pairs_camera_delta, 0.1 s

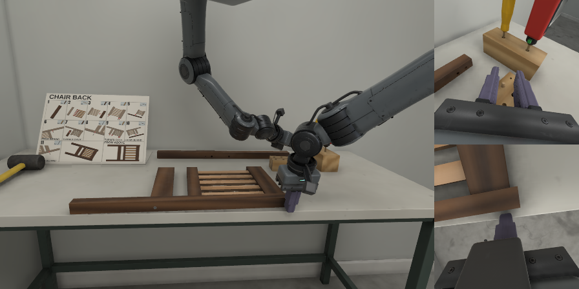R 199 168 701, -7 87 49, 99 0 14, 0. L 309 -1 1024, 73 29 62, 58 23 -78, 28. Base. Camera 349, 4 -97 -25

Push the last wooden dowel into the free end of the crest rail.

R: position x=+0 y=+0 z=+0 | L: position x=+0 y=+13 z=+4 rotation rx=-0.1 ry=-0.1 rz=+0.0 grip=-10 | base forward=+0 left=+0 turn_left=+0.0
